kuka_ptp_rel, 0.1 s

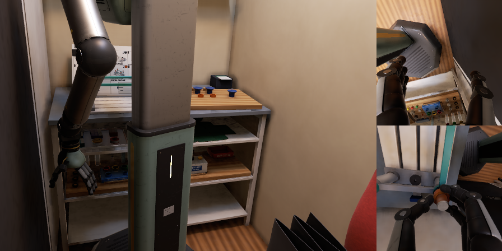R joints 87 4 -114 85 -65 3 1, 469 22 966, -7 1 -100, -98 17 7, 28, tips 0 -19 144, 23 11 144, 0 27 147, -23 10 145. L joints -48 1 0 95 0 -47 -131, 75 252 670, 0 2 -100, 66 75 1, 126, tips 0 76 145, 23 -74 147, 0 -74 147, -23 -74 147. Torso joints 910. Base. Camera -929 575 1301, 71 -61 -35, -63 -78 6

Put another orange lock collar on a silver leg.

R: PTP_REL {A1 -0.27, A2 -0.08, A3 -0.15, A4 -0.16, A5 0.18, A6 -0.19, A7 -0.06}
R: GRIP(13.0)
